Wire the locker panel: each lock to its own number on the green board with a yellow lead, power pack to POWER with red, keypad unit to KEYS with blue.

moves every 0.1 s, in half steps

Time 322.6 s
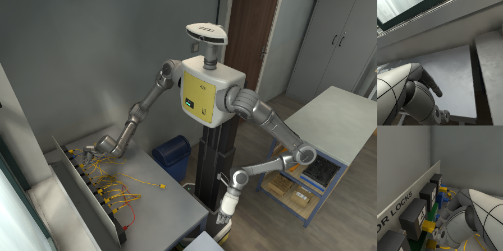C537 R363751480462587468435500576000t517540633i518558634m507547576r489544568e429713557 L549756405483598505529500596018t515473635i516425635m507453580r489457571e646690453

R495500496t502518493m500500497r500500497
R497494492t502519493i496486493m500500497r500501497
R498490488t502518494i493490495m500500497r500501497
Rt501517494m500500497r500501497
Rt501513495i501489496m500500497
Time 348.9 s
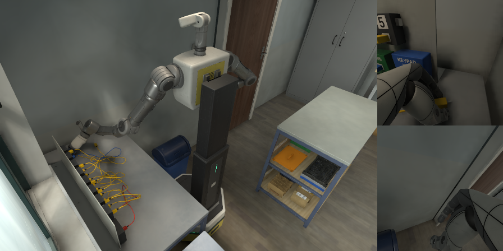C537 R532754665483599502511500599017t515527634i516575635m507546580r489543571e623689655 L312782535444583506518505598012t515469634i516428635m507453581r489457572e421715524

Lt500496500i500504500
Lt500497500i500504500
Lt500497500i500504500
Lt501496500i501504500
Lt500499500i500501500
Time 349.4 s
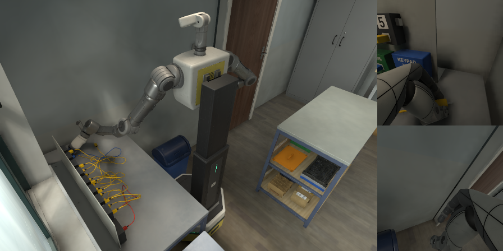C537 R532754665483599502511500599017t515527634i516575635m507546580r489544571e623689655 L312782535444583506518505598006t516465634i517433636m507453581r489457572e421715524

Lt501488496i502512496m500500498r500500498
Lt502476490i504524490m500500496r500500497
Lt504468486i506531485r500500497
Lt502476491i504523490m500500496r500500497
Lt501485495i503515494m500500497r500500497
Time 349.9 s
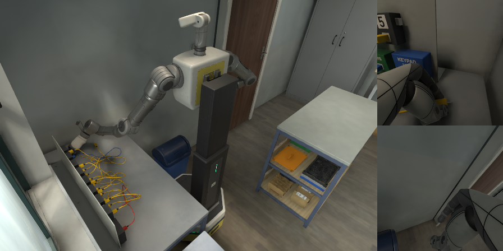C537 R532754665483599502511500599017t515527634i516575635m507546580r489543571e623689655 L312782535444583506518505598003t516463634i517435635m507453576r489456567e421715524

Lt500488496i502513496m500500497r500500497
L501496498t501487496m500500497r500499497
L500482500t501487496m500500497r500499497
L502464501t501487496m500500497r500499497
L506444502500498500500t501487496m500500497r500499497
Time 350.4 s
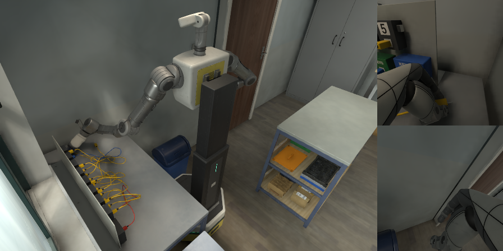C537 R532754665483599502511500599017t515527634i516575635m507546580r489544571e623689655 L312777535444583506518505598004t516464634i517435635m507453571r489455562e422715523

L513432510503496499500t501485495i503515495m500500497
L535438531504494500500t501482494i503518493m500499498r500499498
L557454551507490499500t502479492i504521491r500499499e530518512
L571468565510486497500t502475490i504524489m500499499e535520527
L576474569512484498500t503472488i505526488e539520537
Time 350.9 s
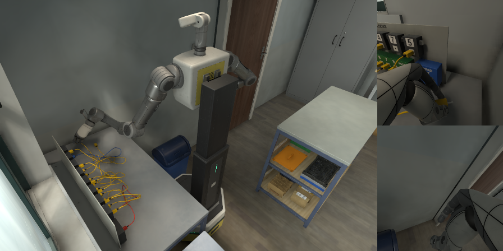C537 R532754665483599502511500599017t515527634i516575635m507546580r489544571e623689655 L324765546445583506510499599004t516464634i517436635m507452568r489454560e428719523

L582476565513480499500t504469486i505529486e544520541
L583474551518478499500t504469486
L571472516520474499500t503470486
L559472481522470500500t503470486
L545474453522470500500t503470487
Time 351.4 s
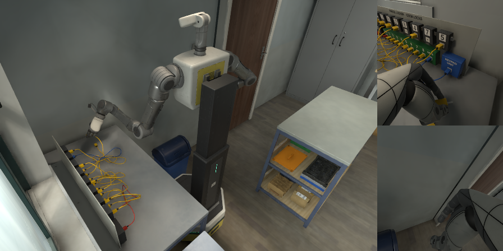C537 R532754665483599502511500599017t515527634i516575635m507546580r489543571e623689655 L343758551443582508488482598004t516463633i517436635m507451568r489454560e441725529

L536476437523470503500t503470487
L530474426523470503500t503470487
L526474418522470504500t503470487e525508475
L525474417521470506500t503470487e523508475
L525474417520470508500t503470487e523506479
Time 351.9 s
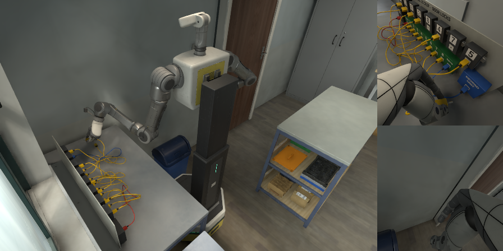C537 R532754665483599502511500599017t515527634i516575635m507546580r489543571e623689655 L350751531438578509465462585004t516463633i517436635m507451568r489454560e449728524

L526476418520468508500t503470487e526506484
L526474418520468508500t503470487e523506486
L526474418520470510500t503470487
L525474417519470512500t503470487
L525478417516470513500t503470487
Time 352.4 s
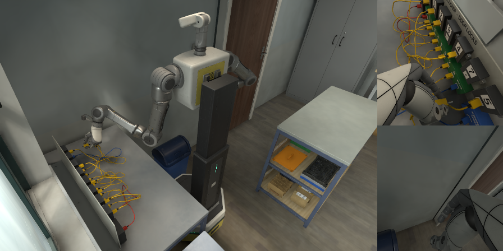C537 R532754665483599502511500599017t515527634i516575635m507546580r489544571e623689655 L355744512430571505450445567004t516463633i517436635m507451568r489454560e456729520

L519488419516472513500t503470487e519502484
L500516429511480511500t503470487e512500477
L482542443504490506500t503470487e503500477
L471542458501496503500t503470487e490498481
L471528469t503470487
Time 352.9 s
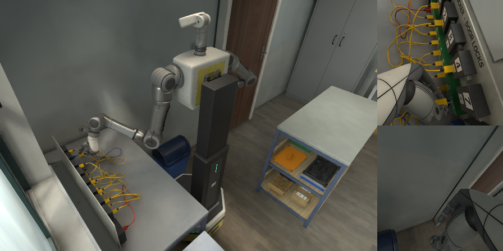C537 R532754665483599502511500599017t515527634i516575635m507546580r489543571e623689655 L353750494424565500445436553004t516463633i517436635m507451568r489454560e458729515

L483512483t503470487
Lt503470487
L501498498t503473489i505526489
Lt502480493i503518493m500500499r500499499
L501498498501500498500t501487496i502512496
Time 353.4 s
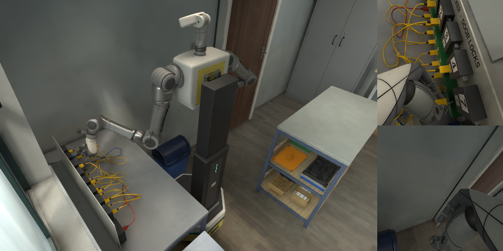C537 R532754665483599502511500599017t515527634i516575635m507546580r489544571e623689655 L351751493424565500445436553004t516463633i517435635m507451567r489453560e457729514

L498498495501498496500t501487496
L494496493503496497500t501487496
L492496493503496497500t501486496m499500501r500500501
L494498493504498495500t501486496
L497500492503498497500t501486496
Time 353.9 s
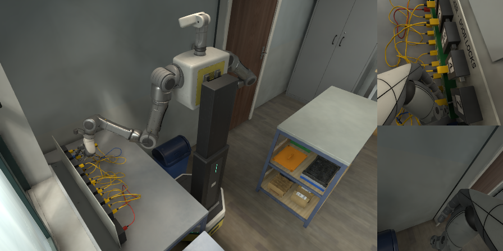C537 R532754665483599502511500599017t515527634i516575635m507546580r489543571e623689655 L350750492426567500442436551005t516464634i517435635m507451567r489453560e453728514

L497498492t501486496
L496498494t501486496
L496498494t501486495
Lt501486495
Lt501486496
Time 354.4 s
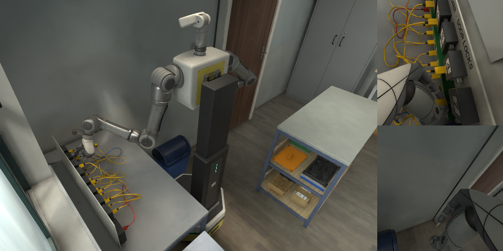C537 R532754665483599502511500599017t515527634i516575635m507546580r489543571e623689655 L349750491426568500441436550004t516464634i517435635m507451568r489453560e452728514

Lt501487496
Lt501487496
L503498499t501486496
L510498506t501486496
L516500513t501486496
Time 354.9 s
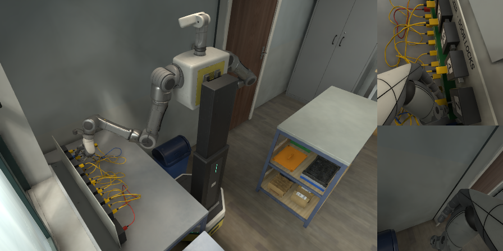C537 R532754665483599502511500599017t515527634i516575635m507546580r489543571e623689655 L350750492426568500441436550005t516464634i517435635m507451568r489453560e452728514

L514498512t501486496
Lt501486496
Lt501486496
Lt501486495
L499500497t501486495
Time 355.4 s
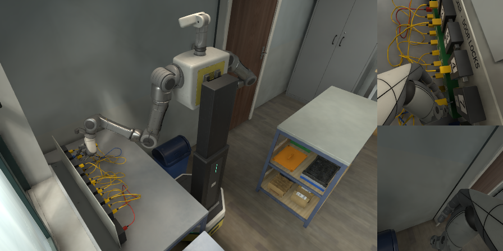C537 R532754665483599502511500599017t515527634i516575635m507546580r489543571e623689655 L351750493426567500441436550004t516464634i517435635m507451568r489453560e454728516

L496500494t501486495
L491500490t501487496
L491498490t501487496
L495498491t501486496
L497498492t501486496e497498490
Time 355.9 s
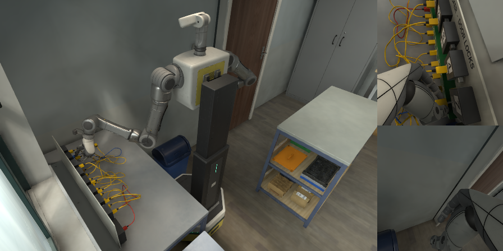C537 R532754665483599502511500599017t515527634i516575635m507546580r489544571e623689655 L349751491426568500441436550005t516464634i517435635m507451568r489453560e452728515

L498498495t501486496
L500498496t501486496
Lt501486496
Lt501486495
Lt501486495
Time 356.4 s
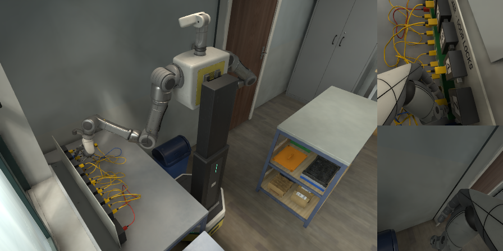C537 R532754665483599502511500599017t515527634i516575635m507546580r489543571e623689655 L349750491426567500441436550005t516464634i517435635m507451568r489453560e452728514

L499500497t501486495
L496500494t501485495i502514495
L491500490t501485495
L487500488t502482494i503517494
L486502488t502478492i504521492
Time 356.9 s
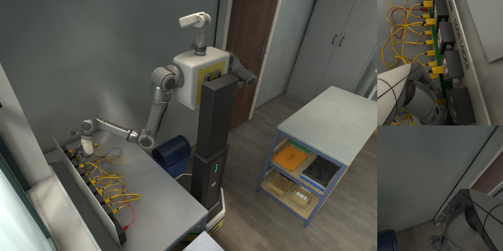C537 R532754665483599502511500599017t515527634i516575635m507546580r489543571e623689655 L348750490426568500441436550004t516463634i517435635m507451568r489453560e450727513

L484502485t503475490i505524490
L483502484t503472488i505527488
L484500485t503469486i500530485
Lt504468485i499531484
L493502491t504468485
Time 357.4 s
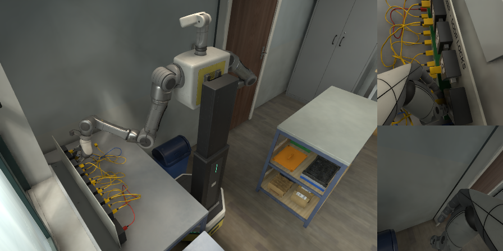C537 R532754665483599502511500599017t515527634i516575635m507546580r489543571e623689655 L347750489426568500441436550003t517462633i518435635m507451568r489453560e449727512

L498500495t504468485i505532484
Lt503468485
L498500495t503468485
Lt504468485
Lt504468485
Lt503475490i504525489
L500500496t501491497i501509497
L501500498t500501500i500499500
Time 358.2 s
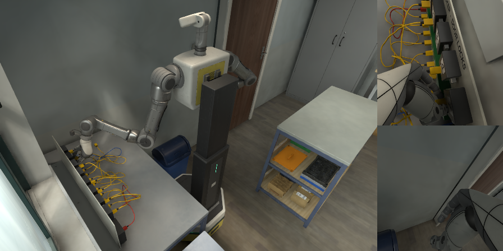C537 R532754665483599502511500599017t515527634i516575635m507546580r489543571e623689655 L347750489426567500442436550004t516463633i517435635m507451568r489453560e449727513

hold
L504496500
L516476502498500495500t500501500i500500499
L527454507493502491500t500502500i500498500e498498495
L529448518489510489500t499508500i500493500m500501503r500502503e499498491
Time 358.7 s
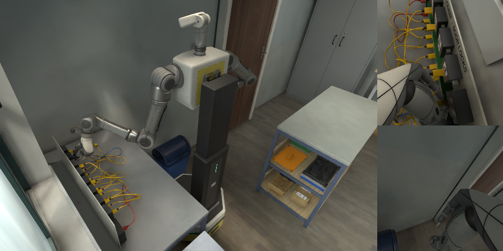C537 R532754665483599502511500599017t515527634i516575635m507546580r489543571e622689655 L350746490428570499440439552007t516465634i517433634m507451568r489453560e449727513

L526458527487520488500m500502505r500501505e502500490
L516476536487528490500i499496500m500500506r500501506e504502489
L505492541486534492500m500500507r500501506
L499500540487538495500m500500503r500501505
L498500542489538496500t500501501m500500502r500502504
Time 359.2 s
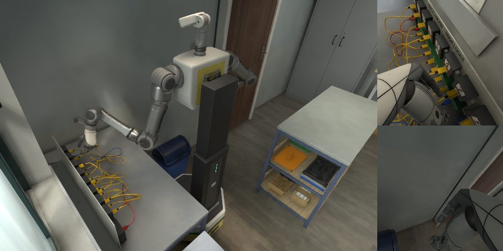C537 R532754665483599502511500599017t515527634i516575635m507546580r489543571e623689655 L353741500434575507452451573017t515472634i517426635m507453576r489455569e451727510

L500500543488538497500m500500502
L501500541488538497500e512498475
L501500541487538499500m500500502e509498471
L499500540487538501500m500500502e509498473
L498500542487538501500m500500502e510498476
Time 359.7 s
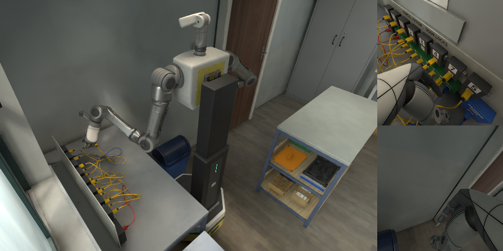C537 R532754665483599502511500599017t515527634i516575635m507546580r489543571e623689655 L353741511441578519479462590018t515473634i517426635m507453579r489457571e454727504

L498500542488538502500
L501500541488538502500
L501500541488538504500
L501500541487538506500
L499500540489538506500e504492467
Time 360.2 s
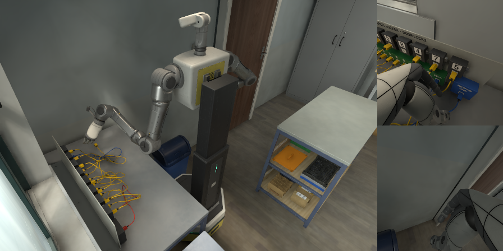C537 R532754665483599502511500599017t515527634i516575635m507546580r489543571e623689655 L353742523447580529512474596018t515473634i517426635m507453580r489457571e456726498

L499500540491538507500e501490464
L499500540491538507500
L499498540490538509500
L499500540492538510500
L499500540492538510500
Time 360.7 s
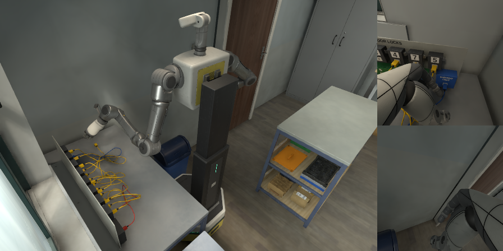C537 R532754665483599502511500599017t515527634i516575635m507546580r489543571e623689655 L352742535453580538545485588018t515473634i517426635m507453580r489457571e456724490

L499500540492538510500e495484464
L499500540494538510500e492482460
L500502539496538511500
L498514538496538511500
L499532536496536511500
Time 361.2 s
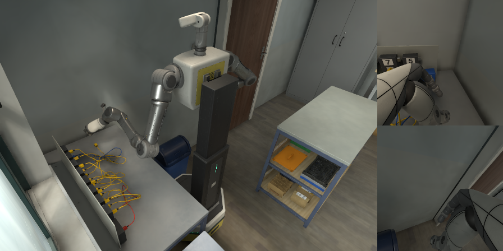C537 R532754665483599502511500599017t515527634i516575635m507546580r489543571e623689655 L352743547461579547573496568018t515473634i517426635m507453580r489457571e454720482

L499560525498526510500
L501584513500514504500e518508503
L503596503e520512514
L501592498e519514523
L501580496e518514525
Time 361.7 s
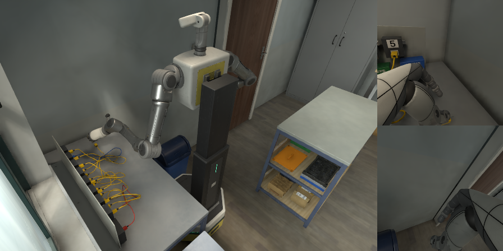C537 R532754665483599502511500599017t515527634i516575635m507546580r489543571e623689655 L352764551464578551581500558018t515473634i517426635m507453580r489457571e458722483

L501562496e513512522
L501534498e507506514
L501510498e502502505
hold
hold
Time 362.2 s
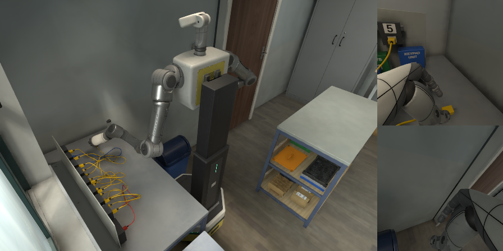C537 R532754665483599502511500599017t515527634i516575635m507546580r489543571e623689655 L352773551464578551581500558018t515473634i517426635m507453580r489457571e460723486

hold
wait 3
L492518510t500498500i499501501
L484540519499502502500t501494499i500502500
L484546519t502483496i502514497m500500498r500500498
L490538513t500498499i500503499m500500501r500500501
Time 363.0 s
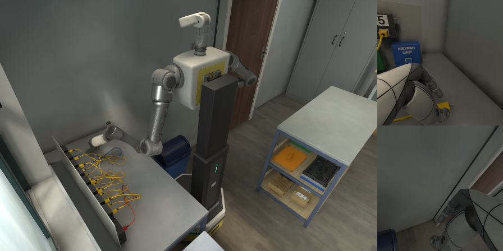C537 R532754665483599502511500599017t515527634i516575635m507546580r489544571e622689655 L349779554464578551582501558008t516466633i517430635m507453579r489457571e458725492

L496522505t499505501i499497501r500500501
Lt498510502e494498500
L501500498t499505501
hold
Lt500499500i500502500
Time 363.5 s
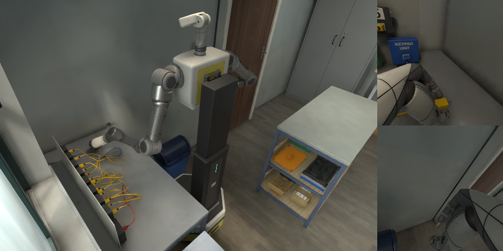C537 R532754665483599502511500599017t515527634i516575635m507546580r489543571e623689655 L349782555463578551582501558014t515470634i516428636m507453581r489457571e457725493

Lt501496500i500505500
Li500505500
Li500506500
Lt501497500i501506500
Li501506500
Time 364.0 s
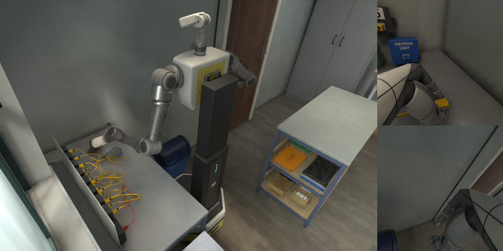C537 R532754665483599502511500599017t515527634i516575635m507546580r489543571e623689655 L349782555464578551582500558007t516467634i517434636m507453581r489457571e457725493

Lt500496499i501506498m500500499
Lt502483495i503518493m500500497r500499497
Lt502476491i504523490m500500496r500500497
Lt501484495i502514495r500500497
Lt501486496i501513495m500500497r500500497
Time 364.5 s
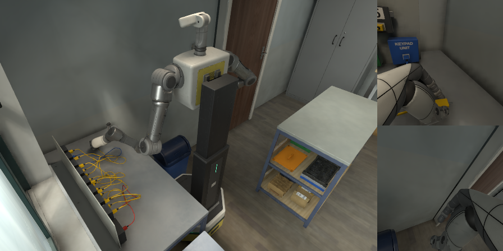C537 R532754665483599502511500599017t515527634i516575635m507546580r489544571e623689655 L349782555464578551582501558004t516465634i518437635m507453577r489456568e457725493

Lt501486496m500500497r500500497
Lt501486496m500500497r500500497
Lt501486496m500500497r500499497
L503496499t501486496m500500497r500499497
L508482501t501486496m500500497r500499497
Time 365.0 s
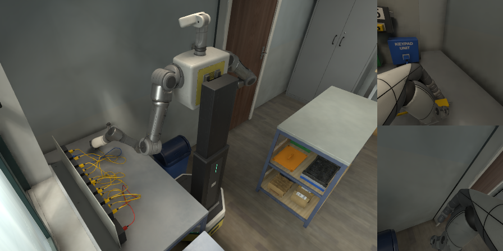C537 R532754665483599502511500599017t515527634i516575635m507546580r489543571e623689655 L349782555464578551582501558005t516466634i517437635m507453572r489455563e457725493

L517464505t501486496m500500497
L536450512499498497500t501486496m500500497r500499498
L559446519495496496500t501486496m500499498
L584456527490492492500t502482494i503517493m500499498r500499499e543508504
L600468531487490490500t502479493i503520492m500499499e551512518
